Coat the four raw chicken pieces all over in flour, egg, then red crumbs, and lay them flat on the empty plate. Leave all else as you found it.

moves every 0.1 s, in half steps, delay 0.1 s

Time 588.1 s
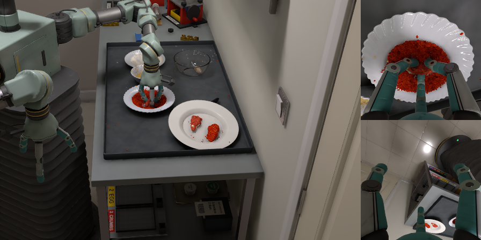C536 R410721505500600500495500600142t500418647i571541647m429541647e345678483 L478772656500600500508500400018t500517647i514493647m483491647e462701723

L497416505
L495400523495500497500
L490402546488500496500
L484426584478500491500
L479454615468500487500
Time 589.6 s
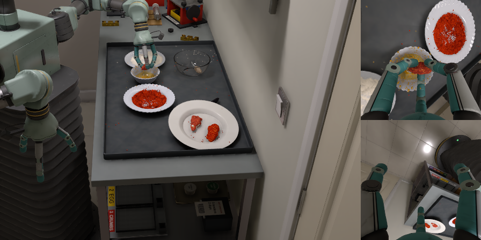C536 R410721505500600500495500600142t500418647i571541647m429541647e346678483 L472756699517589459504457410018t500517647i514493647m483491647e401707758

L497556499
L497544497
L499532496
L501526496
L501518496e508506499
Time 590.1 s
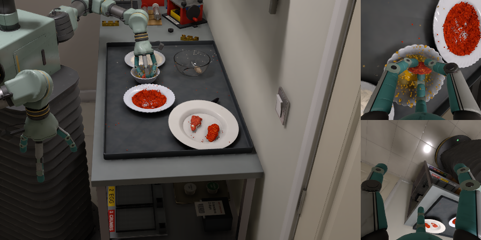C536 R410721505500600500495500600142t500418647i571541647m429541647e346678483 L472767699517589458504457410018t500517647i514493647m483491647e401708758

L499512496e508510497
Le504510499
L498500501
L498500501
hold
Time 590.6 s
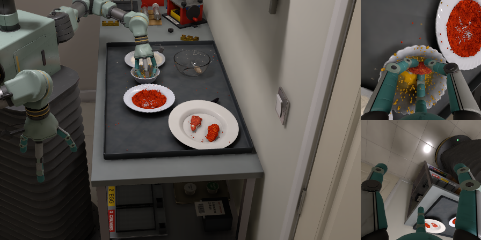C536 R410721505500600500495500600142t500418647i571541647m429541647e346678483 L473770699518589458504457410018t500517647i513493647m483491647e401709758

hold
hold
hold
hold
L496494501
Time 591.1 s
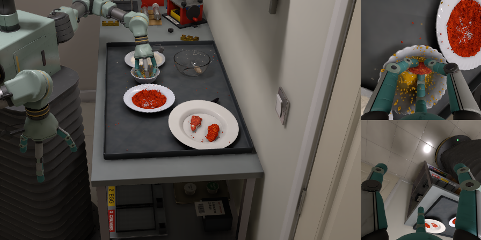C536 R410721505500600500495500600142t500418647i571541647m429541647e346678483 L473770699518589458504457410018t500517647i513493647m483491647e401709758

L496486501
L495470504
L496454506
L496428506
L497410499
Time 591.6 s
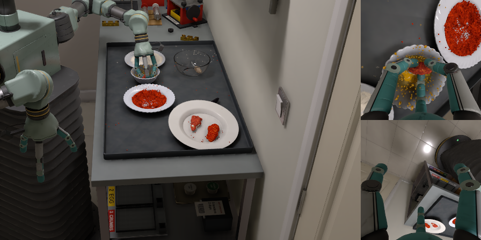C536 R411721505500600500495500600142t500418647i571541647m429541647e346678483 L472767699517589458504457410018t500517647i513493647m483491647e401709758

L499412477e520490497
L502428449
L506454411
L509476381
L509490362
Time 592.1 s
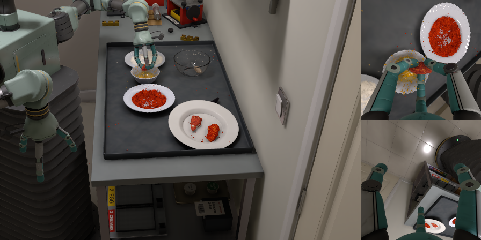C536 R410721505500600500495500600142t500418647i571541647m429541647e346678483 L473752693517589458504457410018t500517647i513493647m483491647e405706758

L509498356
L505510365
L505526382
L502548417
L501566451
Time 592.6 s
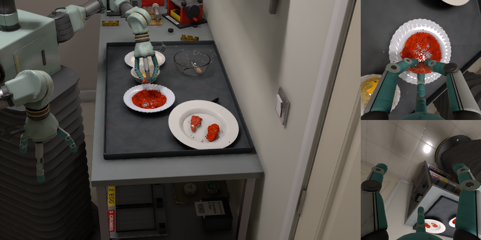C536 R411721505500600500495500600142t500418647i571541647m429541647e346678483 L475753666517589459504458410018t500517647i513493647m483491647e428700751

L497576480
L496576495
L496560501
L494542508
L492520515
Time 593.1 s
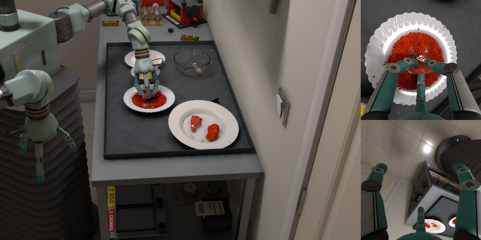C536 R410721505500600500495500600142t500418647i571541647m429541647e345678483 L475767660517589458504457410018t500517647i513493647m483491647e435700747

L489506523
L487498525e473508513
L488496521e477508512
L492496513e485508507
hold
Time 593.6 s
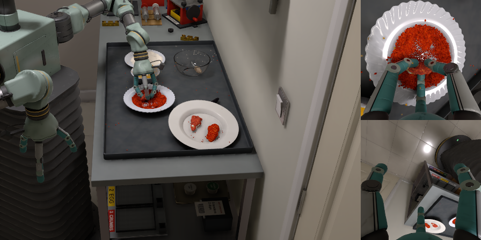C536 R410721505500600500495500600142t500418647i571541647m429541647e346678483 L474770664518589458504457410018t500517647i513493647m483491647e431701749

hold
hold
hold
hold
hold
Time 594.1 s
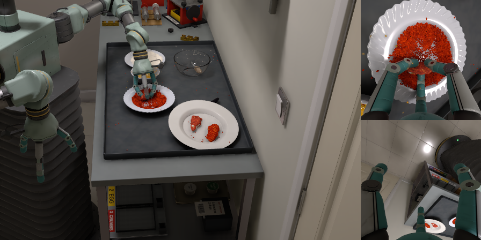C536 R410721505500600500495500600142t500418647i571541647m429541647e346678483 L473770665517589458504457410018t500517647i513493647m483491647e430701750

hold
L498498501
hold
hold
hold
